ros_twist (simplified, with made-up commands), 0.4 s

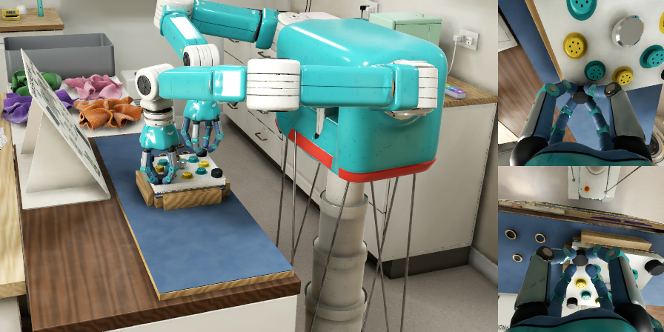R 362 -80 91, -1 0 -100, 64 77 -1, 24, tips 0 -19 121, 18 0 121, 0 19 121, -19 0 122. L 499 38 82, -1 0 -100, -90 -44 1, 17, tips 0 15 121, 15 0 122, 0 -16 121, -15 0 121. Base. Camera 847 1300 656, -37 -84 -39, -92 39 3

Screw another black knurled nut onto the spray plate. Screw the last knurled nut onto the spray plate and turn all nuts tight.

right_twist: {linear: {x: 0.000, y: 0.000, z: 0.000}, angular: {x: 0.00, y: 0.00, z: 0.00}}
right_gripper: {position: 0.033}
right_thumb: {thumb_x: 0.000, thumb_y: -0.009, thumb_z: 0.003}
right_index: {index_x: 0.011, index_y: 0.000, index_z: 0.004}
right_middle: {middle_x: 0.000, middle_y: 0.009, middle_z: 0.003}
right_ring: {ring_x: -0.009, ring_y: 0.000, ring_z: 0.003}
left_twist: {linear: {x: 0.000, y: 0.000, z: -0.007}, angular: {x: 0.00, y: 0.00, z: 0.23}}
left_gripper: {position: 0.002}
left_thumb: {thumb_x: 0.000, thumb_y: 0.003, thumb_z: 0.000}
left_index: {index_x: 0.000, index_y: 0.003, index_z: 0.003}
left_middle: {middle_x: 0.000, middle_y: -0.004, middle_z: 0.004}
left_ring: {ring_x: -0.002, ring_y: 0.003, ring_z: 0.000}
cmd_vel: {linear: {x: 0.000, y: 0.000}, angular: {z: 0.000}}
